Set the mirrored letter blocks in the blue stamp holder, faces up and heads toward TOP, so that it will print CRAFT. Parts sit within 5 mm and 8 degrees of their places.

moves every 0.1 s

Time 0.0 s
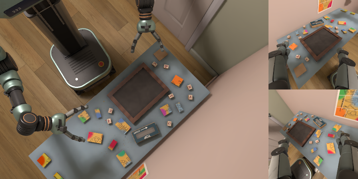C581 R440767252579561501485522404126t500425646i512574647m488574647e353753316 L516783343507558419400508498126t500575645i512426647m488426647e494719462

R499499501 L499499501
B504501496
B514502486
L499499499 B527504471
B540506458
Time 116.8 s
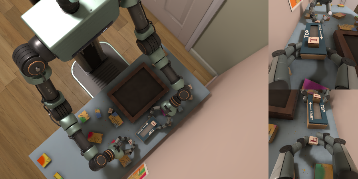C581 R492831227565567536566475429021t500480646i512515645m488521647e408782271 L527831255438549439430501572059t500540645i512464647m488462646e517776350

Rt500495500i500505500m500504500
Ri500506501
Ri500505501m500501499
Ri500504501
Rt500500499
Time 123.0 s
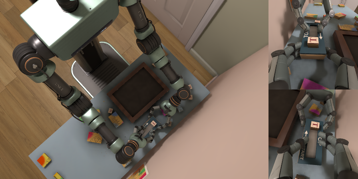C581 R516824243549573547580483443025t500480643i512522646m488522645e434776274 L527831255439549438430501571059t500539646i512463646m488461646e517775349

R495508501500499498500
R496499503499498494500
R497497512
R497498521500500498500i500501500
R499499524t500496501i500502500m500501500
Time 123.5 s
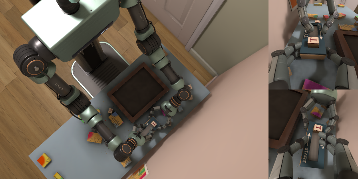C581 R515824247552571547580478444028t500477645i512522646m488523647e430780279 L527831254438549439430501571059t500539646i512463646m488462646e517776350

R503499522t500498501
R505499514
R505500509
R505500507
R505500507
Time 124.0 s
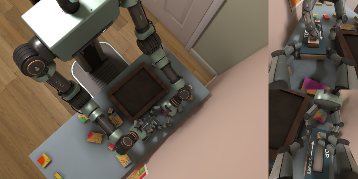C581 R517824254553571547580478444030t500475646i512524646m488520645e431782284 L528831255438550439430501572059t500539646i512463646m488462646e517776350

R504499506
Rm500506502
Rm500508503
Rm500509503
Rm500509503
Rm500509503
hold
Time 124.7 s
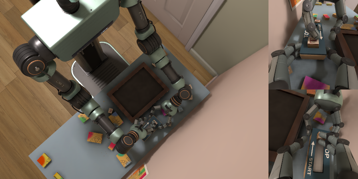C581 R517824254553571546580478444031t500475646i512524646m488523646e431782285 L528831255438550439430501572059t500539646i512463646m488462646e517776350

hold
Rm500507502
Rm500507502
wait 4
Rm500504501
hold
hold
Rm500504502
R500499502t500499500i500501500m500506502
R496498497
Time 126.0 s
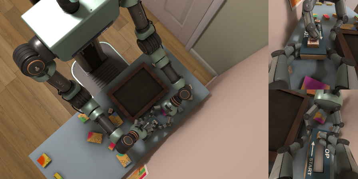C581 R517824254553571546580478444032t500475646i512524646m488525647e431782285 L528831255438550439430501572059t500539646i512463646m488462646e517776350

R491497492
R485495485501501499500i500501500m500503500
R479494479501503499500m500497499
R473496473500505499500m500495498
R470499469500506499500
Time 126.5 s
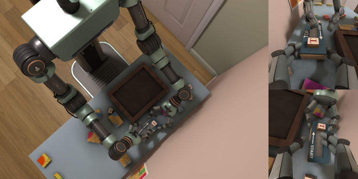C581 R509822245555570545577477440035t500474646i512525646m488528647e424782279 L527831255438549439430501572059t500539646i512463646m488462646e517776350

R468502467501507499500
R470505469501507499500
R474507474501506499500
R479508480501506499500
R486507487500505499500
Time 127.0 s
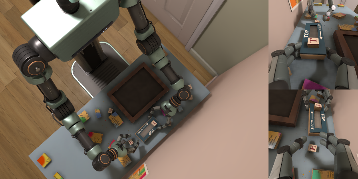C581 R494825230562568539569477431034t500474646i512525647m488526646e411781271 L527831254438549439430501572059t500539646i512463646m488462646e517776350

R492506493500504500500
hold
hold
R500499501
hold
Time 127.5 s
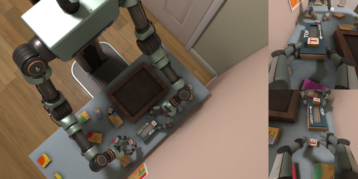C581 R492827228563568537567477429034t500474646i512525646m488526646e409781271 L527831255438549439430501572059t500539646i512463646m488462646e517776350

R500501501
R500506501
R500510501t500506499i500494500m500494500
R500510501i500490500m500489500
R500508501t500506500i500494500
